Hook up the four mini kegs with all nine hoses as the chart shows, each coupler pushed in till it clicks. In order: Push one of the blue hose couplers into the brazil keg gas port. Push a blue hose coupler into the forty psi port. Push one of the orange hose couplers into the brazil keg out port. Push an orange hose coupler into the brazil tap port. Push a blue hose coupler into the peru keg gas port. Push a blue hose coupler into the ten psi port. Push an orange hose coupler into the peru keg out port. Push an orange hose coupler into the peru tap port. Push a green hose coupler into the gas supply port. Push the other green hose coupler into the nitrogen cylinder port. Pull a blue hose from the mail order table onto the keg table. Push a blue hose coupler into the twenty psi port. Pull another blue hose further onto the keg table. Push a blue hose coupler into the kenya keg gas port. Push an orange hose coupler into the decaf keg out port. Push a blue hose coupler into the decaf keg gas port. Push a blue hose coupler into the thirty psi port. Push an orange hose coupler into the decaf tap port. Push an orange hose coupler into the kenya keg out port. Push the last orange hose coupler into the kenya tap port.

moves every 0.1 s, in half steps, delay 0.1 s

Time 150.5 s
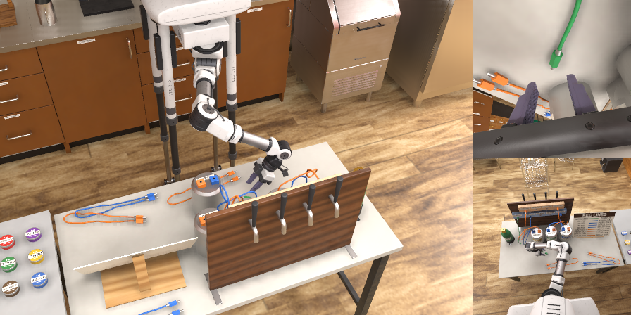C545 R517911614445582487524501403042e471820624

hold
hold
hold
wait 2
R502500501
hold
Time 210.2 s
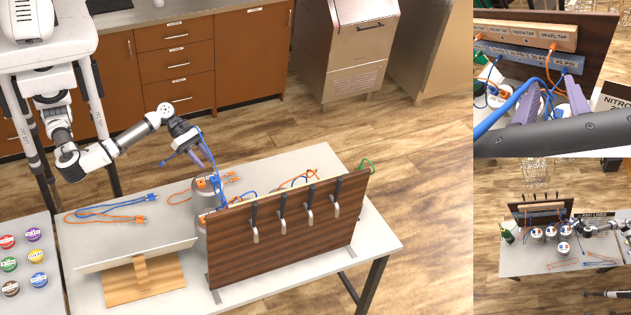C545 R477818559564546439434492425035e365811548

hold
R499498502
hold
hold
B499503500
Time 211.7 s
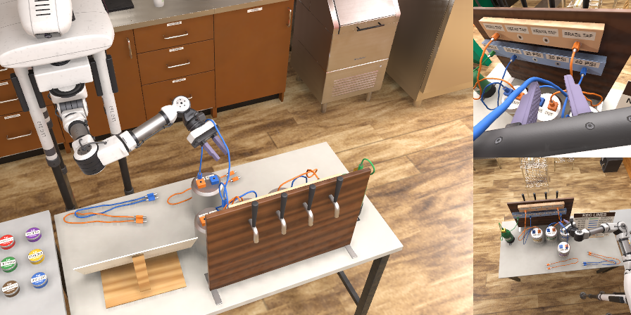C545 R493818571565546439434492425035e380811560

R500500500 B489536500
B488538500
B487540500
B487542500
B487543500
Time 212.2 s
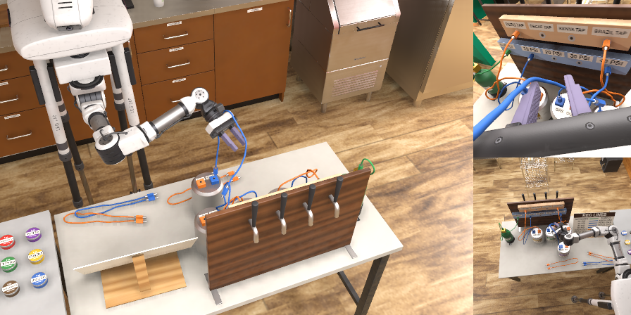C545 R509818584565546439434492425035e397811573

B486544500
B486546501
B485547501
B485547500
B485547500
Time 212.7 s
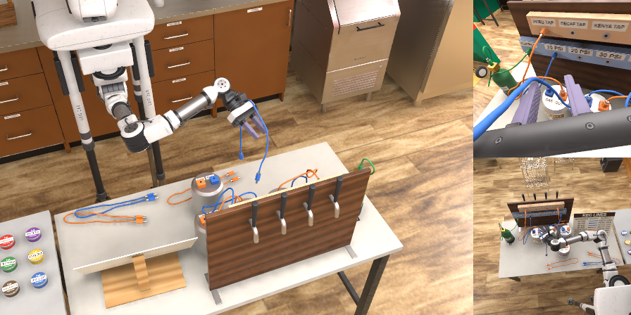C545 R529818600565546439434492425036e417811589

B486547500
B485547500
B485547500
B486546500
B486545500
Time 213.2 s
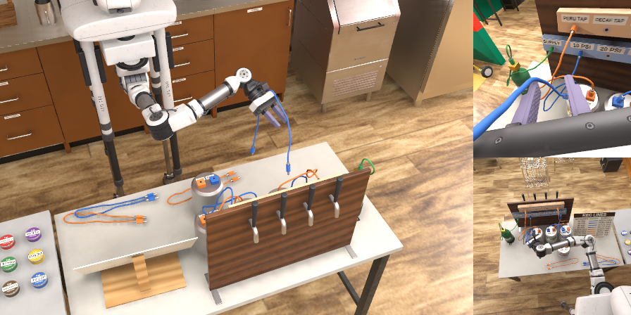C545 R549818616565546439434492425035e437811605

B486543500
B487542500
B488540500
B488539500
B488537500
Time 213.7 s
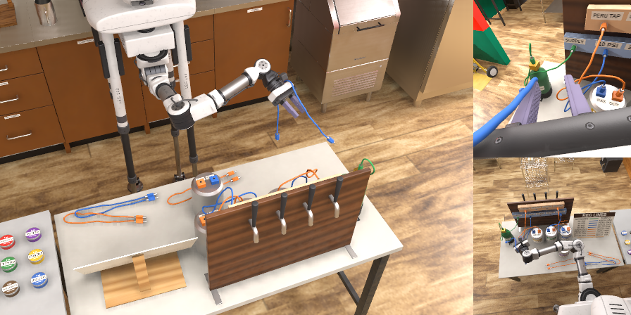C545 R567818629565546439434492425036e454811619

B489535500
B490532500
B491529500
B492526500
B493523500
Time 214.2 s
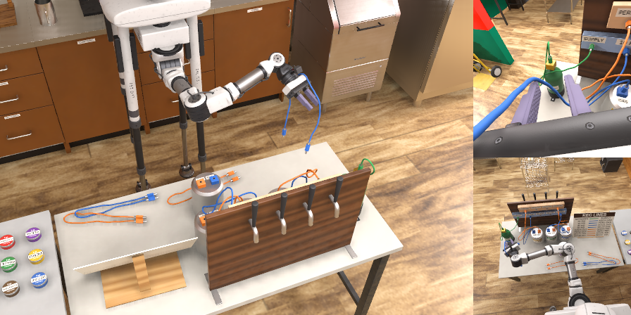C545 R580818640565546439434492425035e468811629

B494520500
B495517500
B495514500
B496511500
B498507500
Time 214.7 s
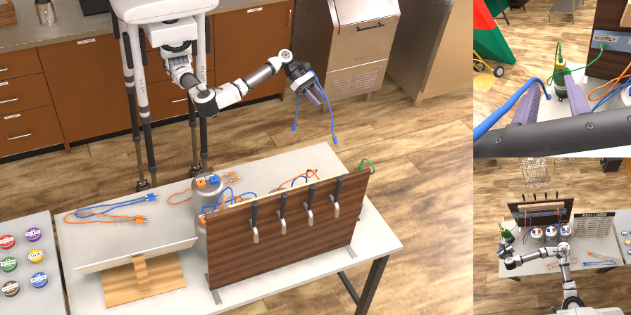C545 R587818646565546439434492425035e475811635

hold
hold
hold
hold
hold
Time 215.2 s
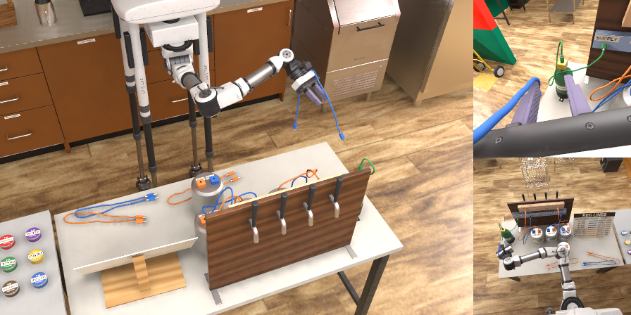C545 R588818646565546439434492425035e475811635

hold
hold
hold
hold
hold
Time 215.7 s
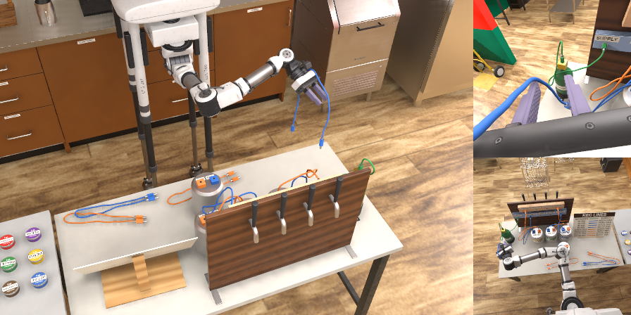C545 R588818646565546439434492425035e475811635

hold
hold
hold
hold
hold
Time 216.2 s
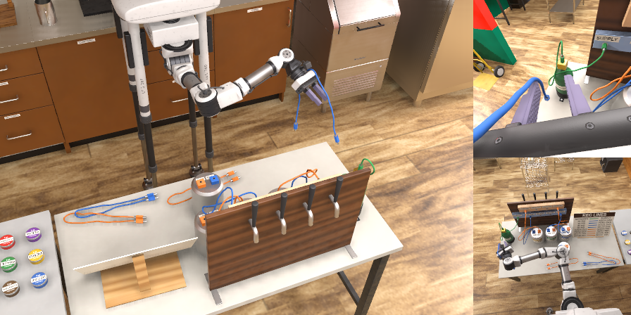C545 R588818646565546439434492425035e475811635

hold
hold
hold
hold
hold
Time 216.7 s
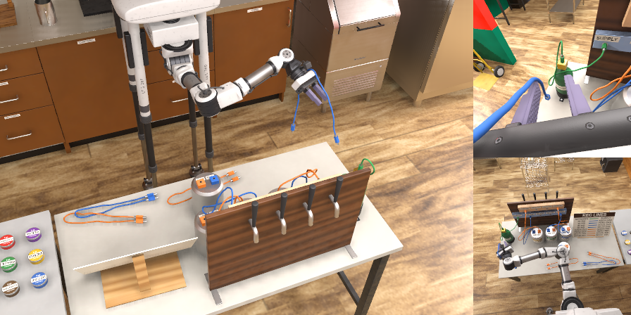C545 R588818646565546439434492425035e475811635

hold
hold
hold
R486512506498482491500
R468526512497464482500
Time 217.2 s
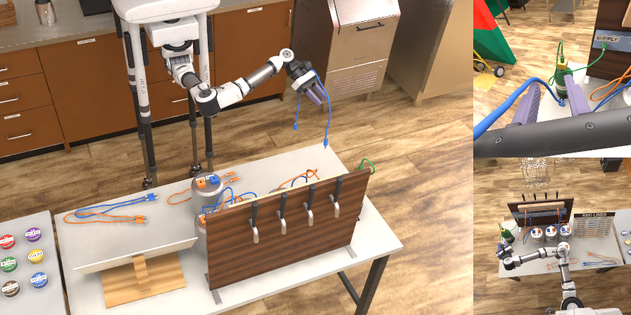C545 R587819647568544442438493422035e473813634

R435536511506456477500
R408536510519458476500
R385528503538470484500e329588481
R374520496554480492500e339568503
R370516491563490503500e353550515
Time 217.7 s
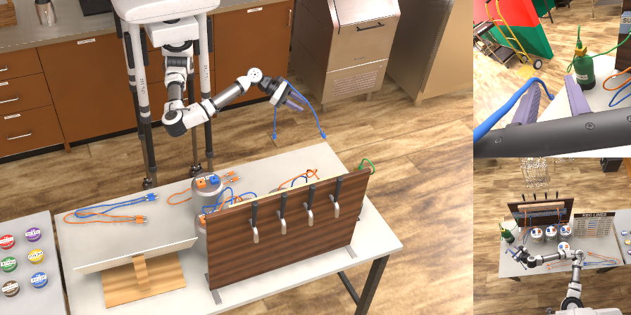C545 R566826648587539471462517409035e442830627

R368514488568494509500e366540527
R369516486570500515500
R369514484569504519500
R368518482566510523500
R367522478563516528500
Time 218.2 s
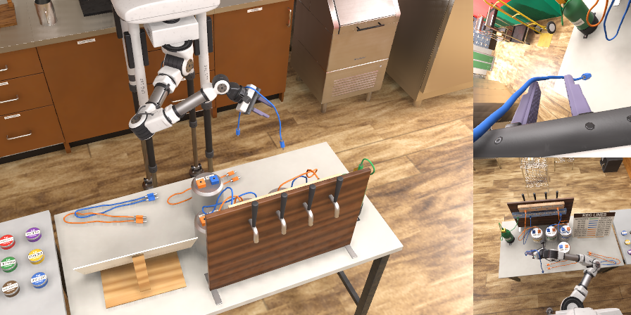C545 R529831644581558502456564437035e404842636

R367528471560524531500
R368532467554530536500
R369536464548536538500
R372538460541542538500
R373542456537548539500
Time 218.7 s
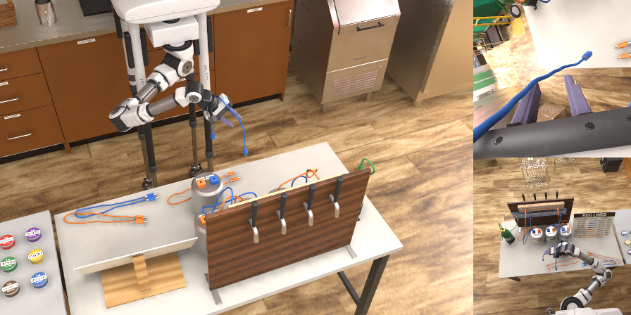C545 R496839636564576511425565486035e383840649

R376546455531552540500
R380548452522554539500e443462548
R385546451514558539500e452462545
R387546450509560536500
R390548449504562532500
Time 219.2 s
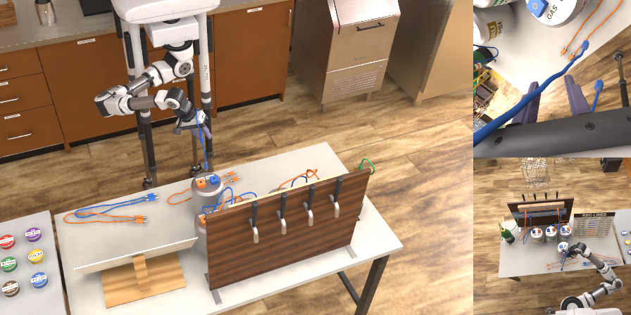C545 R466851624540592501415537537035e368832662

R392548447500564531500
R394548448496564528500
R396550448493566525500
R400554449491566525500
R404558450492566523500
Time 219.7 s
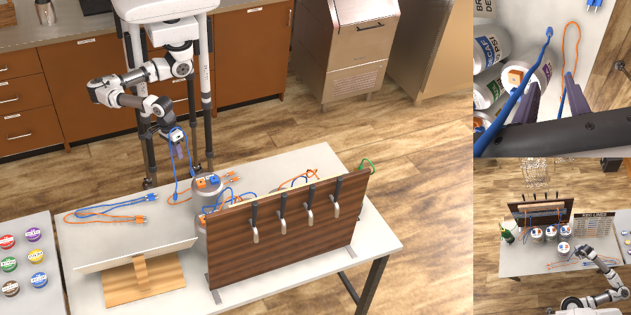C545 R438865610512598482443521580035e360825673

R408562451490566520500
R412570451490566520500
R422578453494566521500e511524482
R440592456502566521500
R461606462513564522500
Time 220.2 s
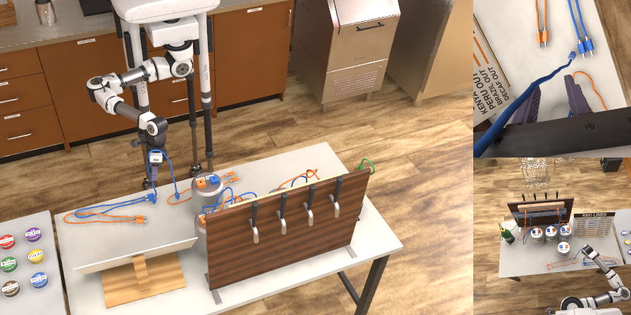C545 R418881599484596478489520597035e360826673

R483616470522556525500
R502614480530550525500
R512598487527540522500
R513574491522530519500
R507540496511516511500
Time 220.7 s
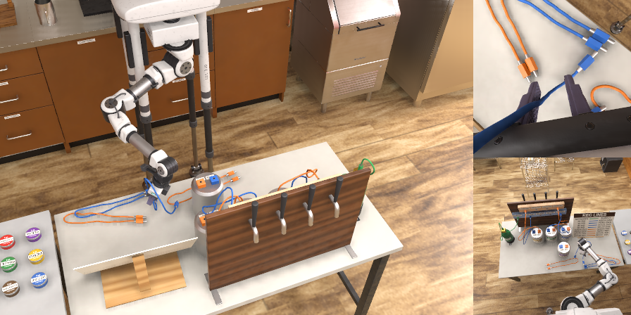C545 R416910593460591513533501594036e380839651

hold
hold
hold
hold
hold
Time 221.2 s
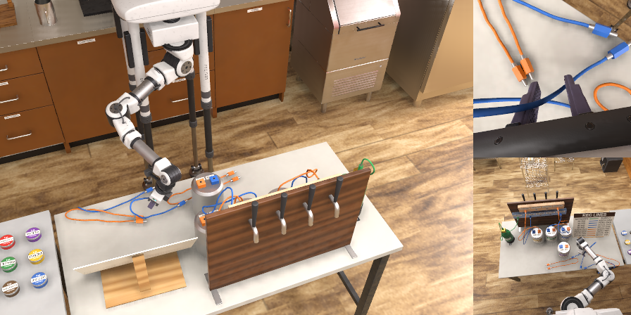C545 R416911592459590515535500594036e382839649

hold
hold
hold
hold
hold
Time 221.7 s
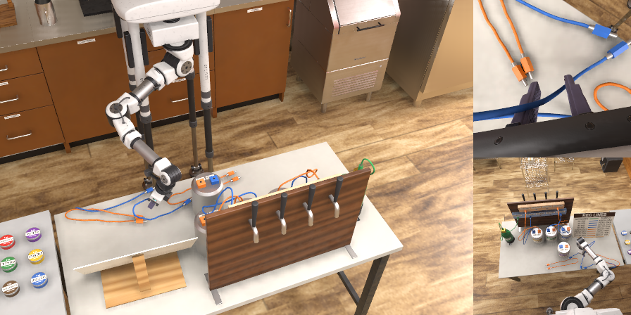C545 R416911592459590515535500594036e382839649

hold
hold
hold
hold
hold
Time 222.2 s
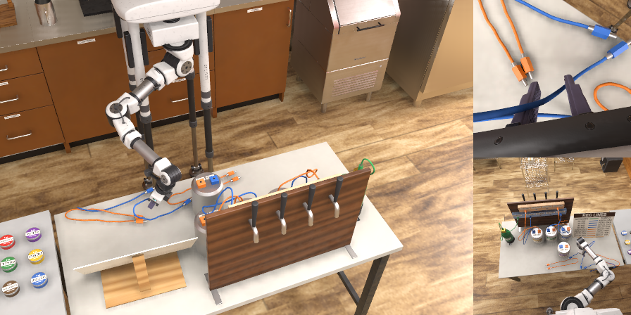C545 R416911592459590515535500594036e382839649

hold
hold
hold
hold
hold
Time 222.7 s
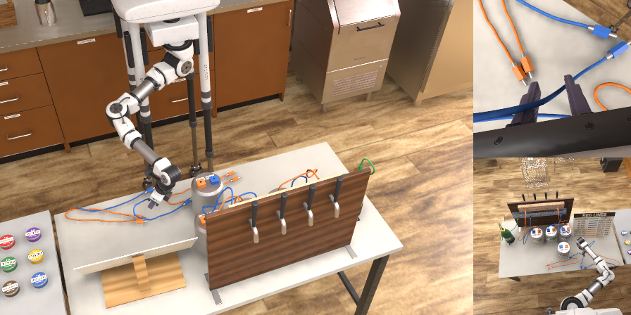C545 R416911592459590515535500594036e382839649

hold
hold
hold
hold
hold
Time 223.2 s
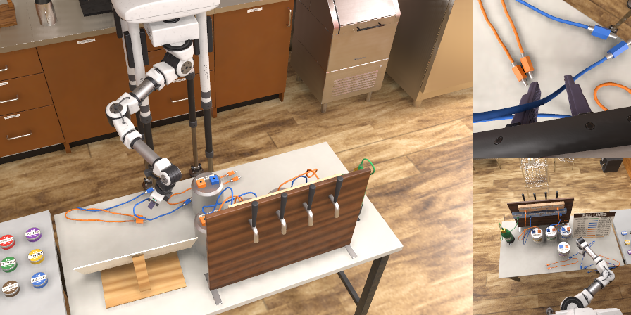C545 R416911592459590515535500594036e382839649

hold
hold
hold
hold
hold
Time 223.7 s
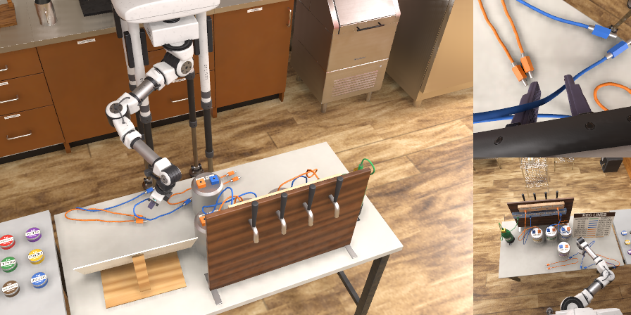C545 R416911592459590515535500594036e382839649

hold
hold
hold
hold
hold
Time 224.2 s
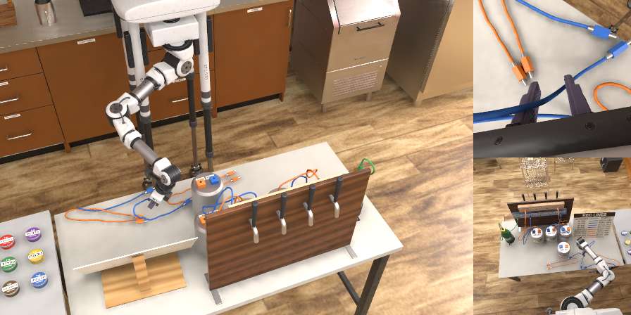C545 R416911592459590515535500594036e382839649

hold
hold
hold
hold
hold
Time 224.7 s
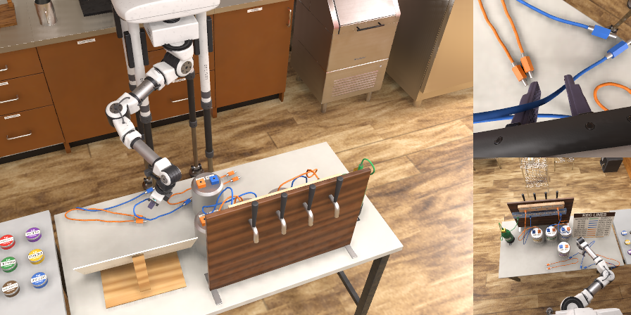C545 R416911592459590515535500594036e382839649

hold
hold
hold
hold
hold
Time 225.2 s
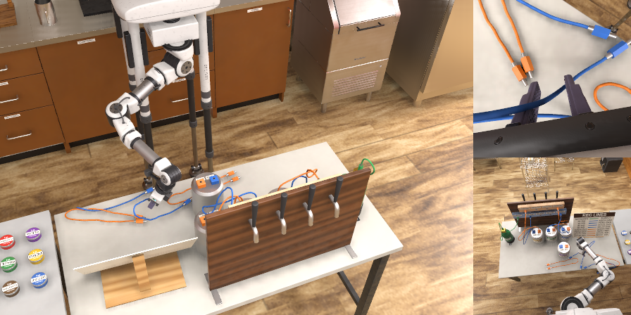C545 R416911592459590515535500594036e382839649

hold
hold
hold
hold
hold
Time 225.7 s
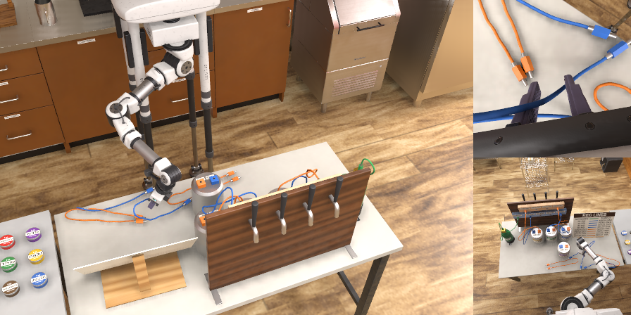C545 R416911592459590515535500594036e382839649

hold
hold
hold
hold
hold
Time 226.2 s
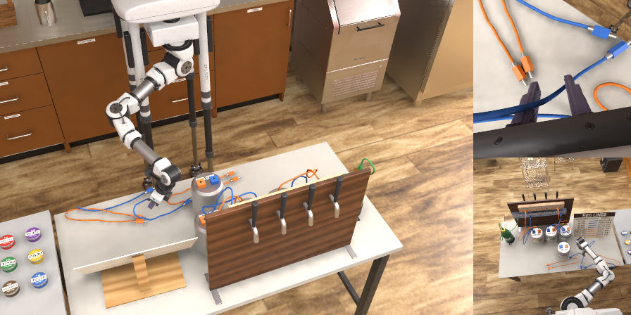C545 R416911592459590515535500594036e382839649

hold
hold
hold
hold
hold
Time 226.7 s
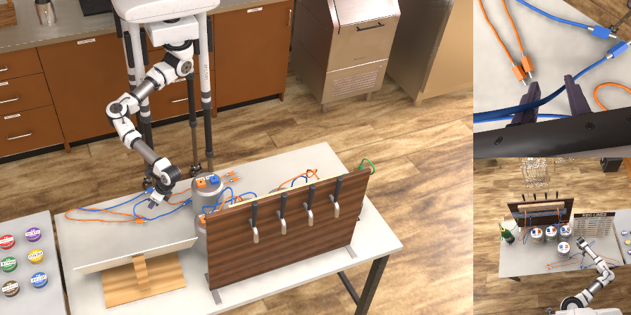C545 R416911592459590515535500594036e382839649

hold
hold
hold
hold
hold
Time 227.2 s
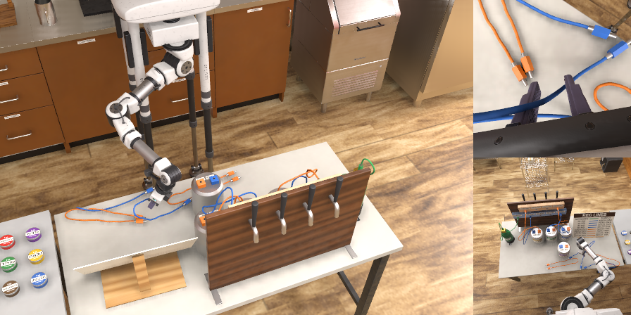C545 R416911592459590515535500594036e382839649

R496492499505482497500
R494484498510462494500
R490476497514446494500
R490474499514436494500
R490472499516434496500
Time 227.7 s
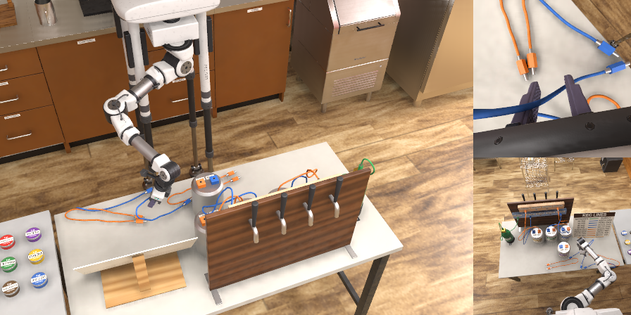C545 R414907592459591509500491600036e378834651

R490472499515434498500
R490472499517434499500
R490472499516432500500
R490470499518432503500
R490472499518434503500
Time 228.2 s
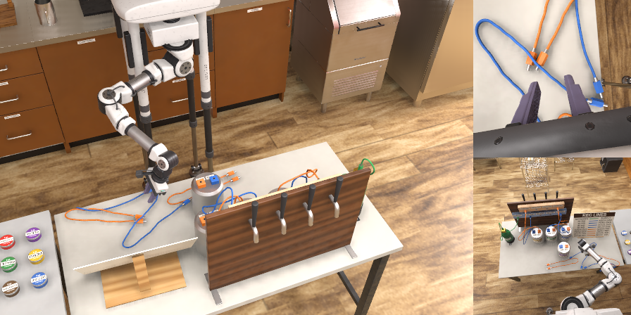C545 R412900592457590496444477580035e374824654

R490474499518434503500e485470517
R489476501517434505500
R493478502519434505500
R495478503519434505500
R496484505520434503500
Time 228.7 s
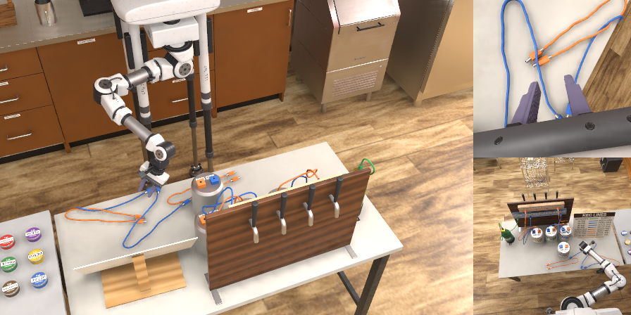C545 R410894592459590487411464530035e370815659

R496486505520434503500
R498490508520434503500
R500492508518432501500
R502496509519432499500
R504498509519434499500
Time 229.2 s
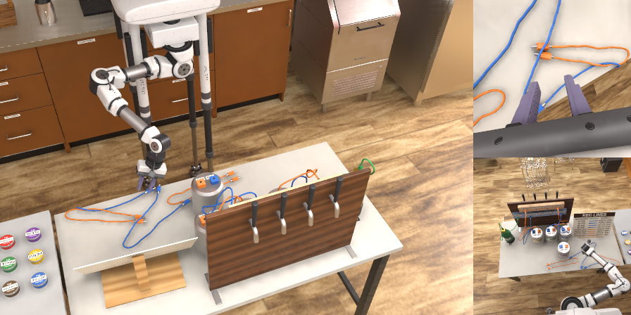C545 R409891594467592480411462474035e367810664

R507502512517434499500
R506506514516434496500
R508510517515432492500
R510512517515432492500
R512516518513432491500
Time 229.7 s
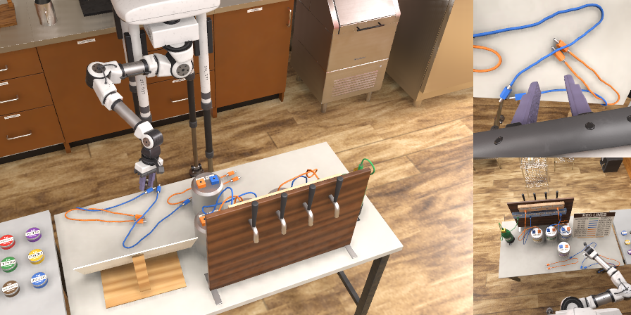C545 R411893598483596479442473423035e363807671

R513518520513434491500
R511520520513434491500
R511520520515432492500
R509522519516432494500
R512522518516432494500
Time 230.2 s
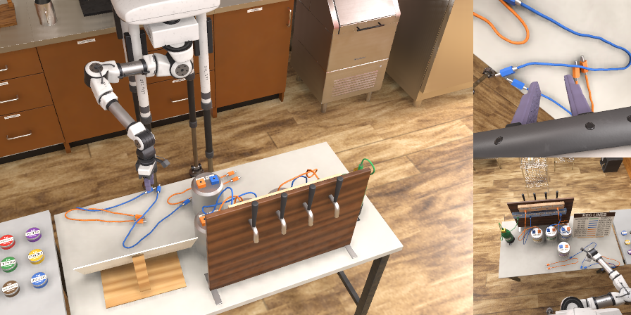C545 R414897603502599487495487401035e359811677

R512522518518432495500
R507522519520434495500
R505524518522434496500
R506524516522434494500
R506524516526436495500
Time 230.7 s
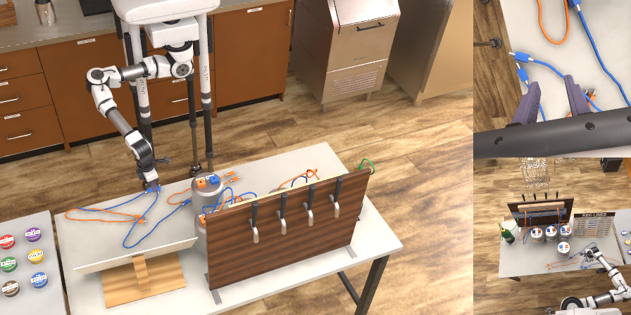C545 R416904608509599510557503418035e361817671

R506524516529438493500
R504524516531440492500
R502524515534440491500
R504522514535442487500
R504522514536444483500
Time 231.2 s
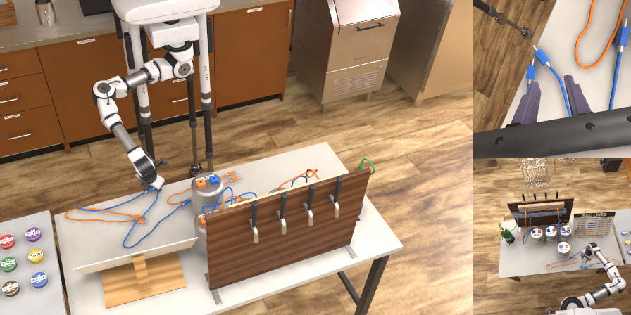C545 R418910612504591541592514462035e370825659

R503522513536446481500
R503520511534450481500
R504514509530462481500
R502510509523472484500
R501506504513484491500
